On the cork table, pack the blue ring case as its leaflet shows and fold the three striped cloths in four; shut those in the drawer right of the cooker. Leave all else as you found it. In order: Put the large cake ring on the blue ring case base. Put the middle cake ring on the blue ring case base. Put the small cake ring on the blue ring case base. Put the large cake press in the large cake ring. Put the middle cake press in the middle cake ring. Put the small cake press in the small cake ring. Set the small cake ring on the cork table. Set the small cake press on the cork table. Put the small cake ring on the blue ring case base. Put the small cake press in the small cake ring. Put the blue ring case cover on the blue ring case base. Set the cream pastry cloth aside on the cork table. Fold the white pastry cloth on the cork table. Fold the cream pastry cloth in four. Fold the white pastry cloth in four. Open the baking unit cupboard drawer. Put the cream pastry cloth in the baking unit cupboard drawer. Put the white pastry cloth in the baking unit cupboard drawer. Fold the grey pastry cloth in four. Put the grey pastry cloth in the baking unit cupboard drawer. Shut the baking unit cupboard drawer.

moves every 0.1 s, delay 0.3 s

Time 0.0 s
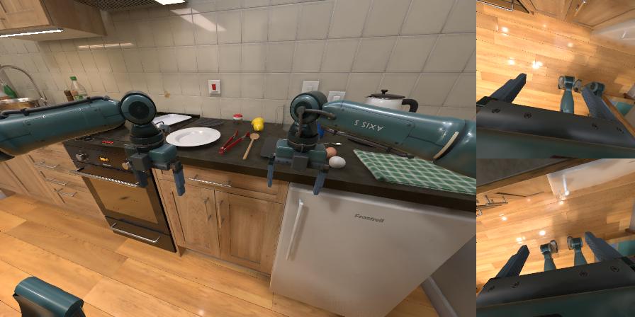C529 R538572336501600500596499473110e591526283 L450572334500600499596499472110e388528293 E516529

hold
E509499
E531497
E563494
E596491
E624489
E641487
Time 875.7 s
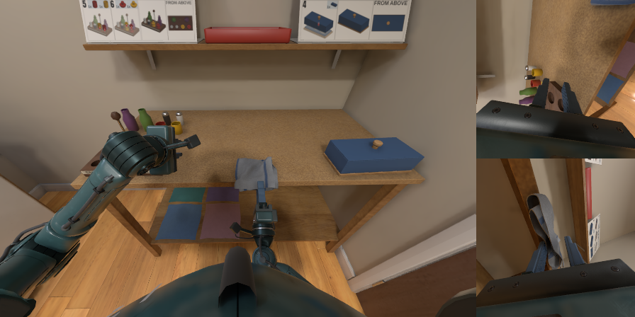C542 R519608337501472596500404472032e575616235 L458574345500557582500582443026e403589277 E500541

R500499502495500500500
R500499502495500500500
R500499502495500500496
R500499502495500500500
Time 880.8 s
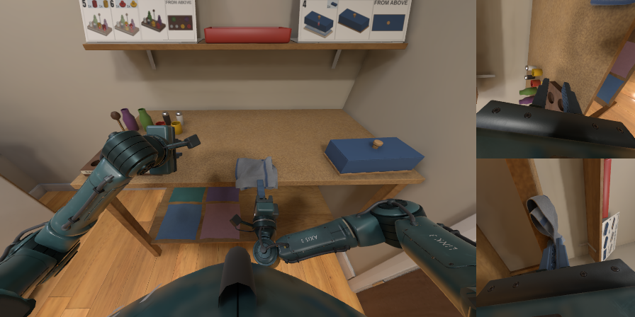C542 R519607339500489599500401489004e588582292 L458574345500557582500582443026e403589277 E500541

R500494500492501500500e506492502
R500492500491500500500e510493499
R499491500491499500500
R500490500490500500500
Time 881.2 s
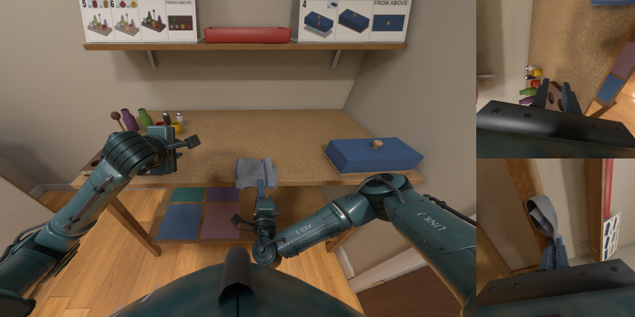C542 R519606339500492600500400492004e582572300 L458574345500557582500582443026e403589277 E500541

R500489501490500500500
R500488503490500500500
R500486504489500501500
R500485504488500501500
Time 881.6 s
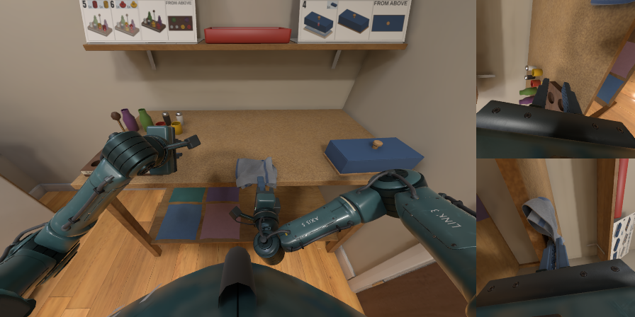C542 R519602339500506600500400506004e586568300 L458575345500557582500582443026e403589277 E500541

R501484505488500500500
R501484505488500500500
R500484505488500500500e507479503
R501483505488500500500e506480502
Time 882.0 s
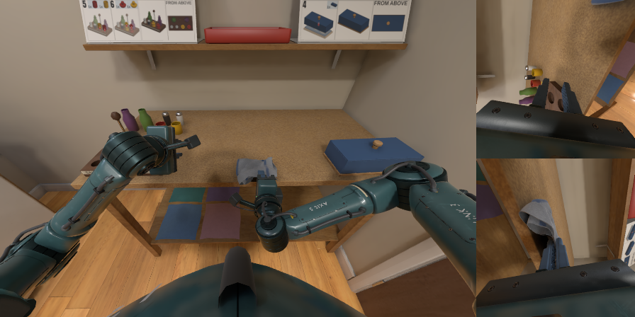C542 R519596341500525597500403525004e591561300 L458575345500557582500582443026e403589277 E500541

R501482507488500500500e507481501
R502482507488500500500
R502482508488500500500
R503481508488500500500
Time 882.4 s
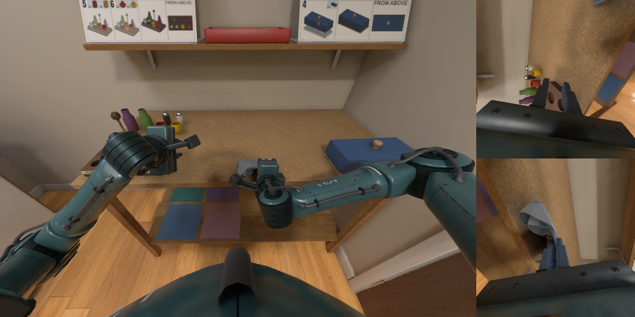C542 R520588344501541591500409541004e594553301 L458574345500557582500582443026e403589277 E500541

R503480508488500500500
R503479508488500500500
R503480509488500500500
R504480508488500500500
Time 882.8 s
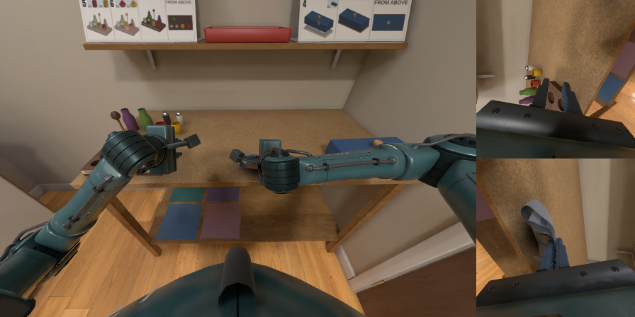C542 R520581347501555584500416555004e596547301 L458574345500557582500582443026e403589277 E500541

R505479506489500500500
R507478505492500500500
R509479504494500500500
R510479503494500500500e506486496
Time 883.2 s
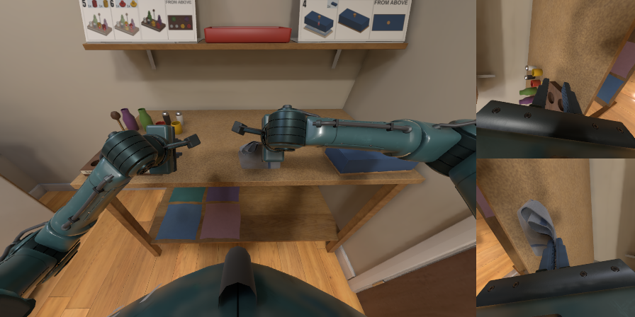C542 R522572350501569573500427569004e597540301 L458574345500557582500582443026e403589277 E500541

R510478503494500500500e505484496
R510478503494500500500
R510479503494500500500
R510479503494500500500
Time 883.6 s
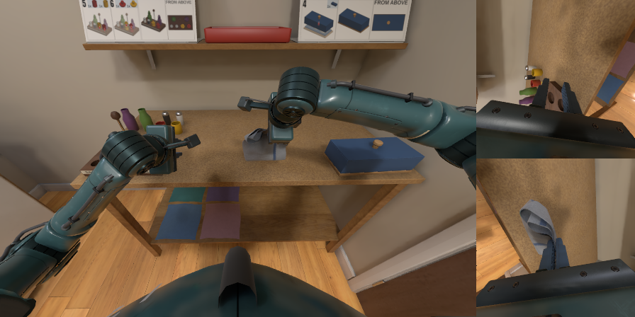C542 R525563352500576565500435576004e598535300 L458574345500557582500582443026e403589277 E500541

R509481502495500500500
R505489501497500500500
hold
hold
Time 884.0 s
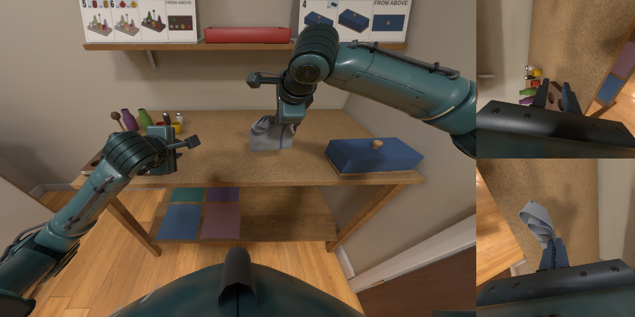C542 R529554353500581558500442581004e599529298 L458574345500557582500582443026e403589277 E500541

hold
hold
hold
R500501500
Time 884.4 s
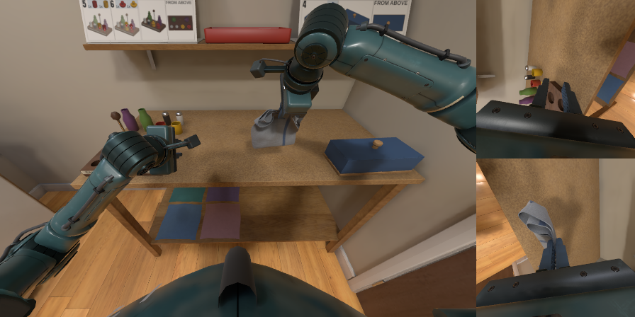C542 R531551353500583556500444583004e599528298 L458574345500557582500582443026e403589277 E500541

hold
R500501500
hold
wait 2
B501501501
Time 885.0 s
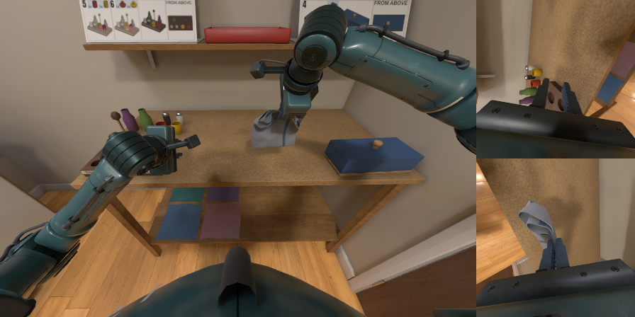C542 R531552353500583556500444583004e599528298 L458574345500557582500582443026e403589277 E500541

B503505508
B505511520
B508518533
B511524544
B513529553
B514533560
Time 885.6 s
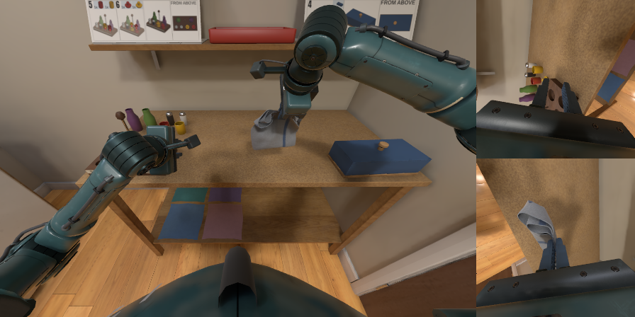C542 R531552353500583556500444583004e596528300 L458574345500557582500582443026e401589276 E500541

B514535564
B515536564
L500500500 B514535562
B513532558
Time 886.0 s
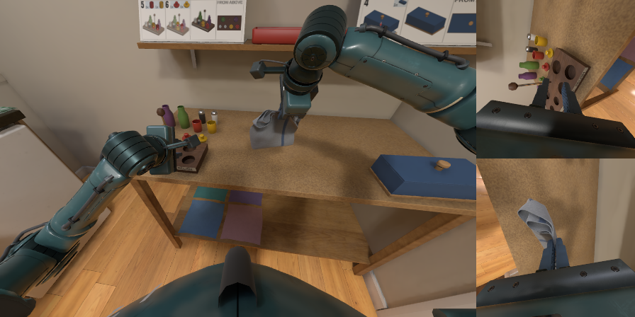C542 R531552353500583556500444583004e595528301 L458574345500557582500582443026e400589275 E500541

B512527551
B510522541
B507516530
B504510517
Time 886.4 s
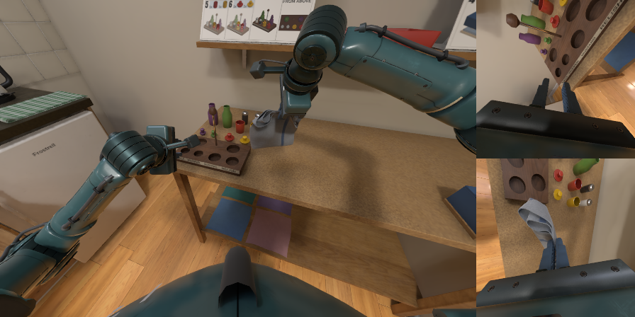C542 R531552353500583556500444583004e597528300 L458574345501557582500582443026e401589276 E500541

B502503506
B501500501
B501501502
B501503505
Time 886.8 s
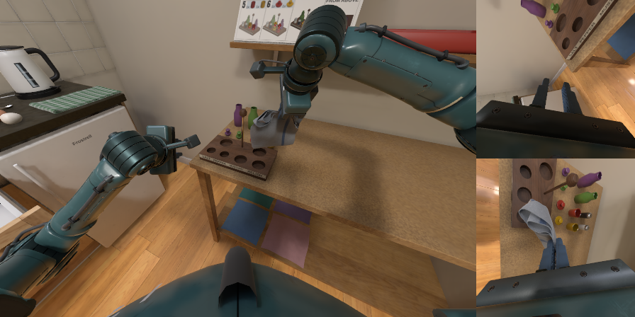C542 R531552353500583556500444583004e599528298 L458574345501557582500582443026e403589277 E500541

B501504507
B502504508
B503505509
B503506511
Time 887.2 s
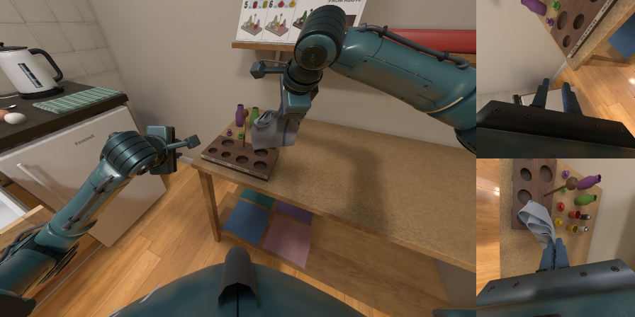C542 R531552353500583556500444583004e599528298 L458574345500558582500582442026e403589277 E500541

B503507513
B504508514
B504508515
B504508515
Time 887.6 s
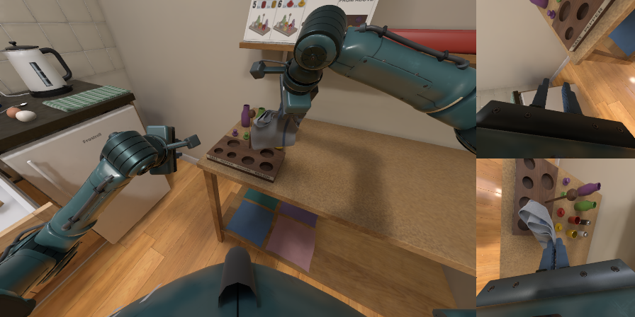C542 R531552353500583556500444583004e598528299 L458574345500558582500582442026e402589277 E500541

B504509516
B504510517
B504510518
B505509518
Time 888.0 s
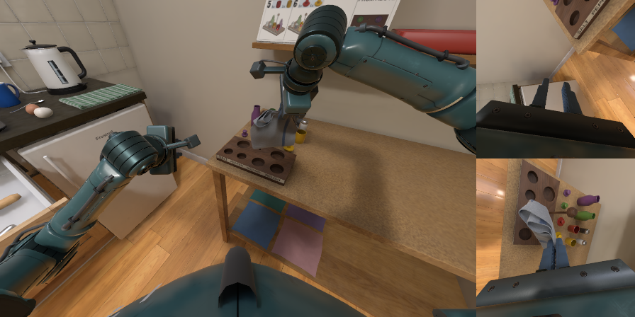C542 R531552353500583556500444583004e598528299 L458574345500557582500582443026e402589277 E500541

B505509518
B505510517
B504510517
B504509517
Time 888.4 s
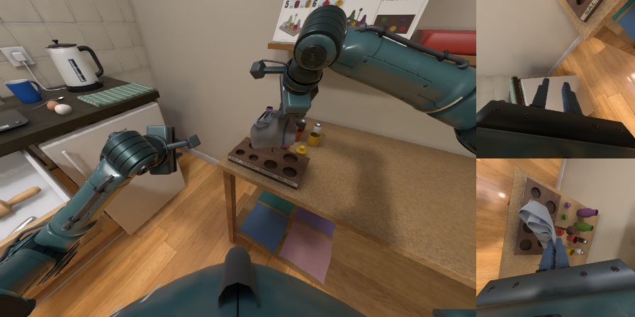C542 R531552353500583556500444583004e598528299 L458574345500557582500582443026e402589277 E500541

B504509517
B504509516
B504508515
B504507514
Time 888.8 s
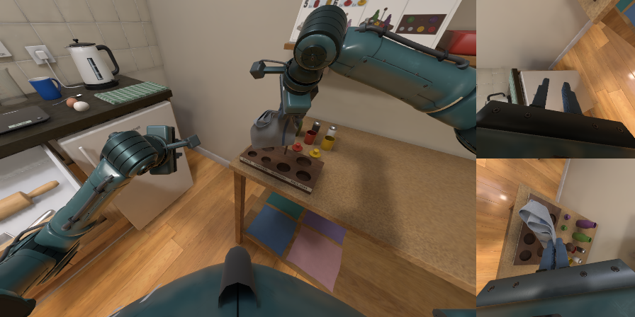C542 R531552353500583556500444583004e599528298 L458574345500557582500582443026e403589277 E500541

B503507513
B503506512
B503506510
B502505508
